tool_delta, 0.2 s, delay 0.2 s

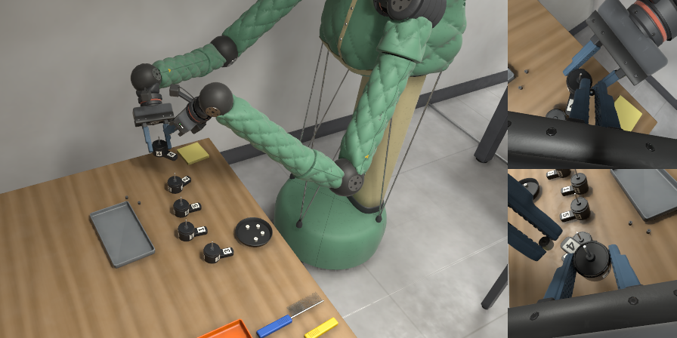R -206 921 1109, 26 64 -72, -94 0 -34, 43. L -174 859 1113, -63 72 29, 42 0 91, 9. Camera 1829, 5 66 75, 100 -7 0

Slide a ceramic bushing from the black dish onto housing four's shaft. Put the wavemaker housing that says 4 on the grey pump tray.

R500500500500500500490 L513485514500500500491
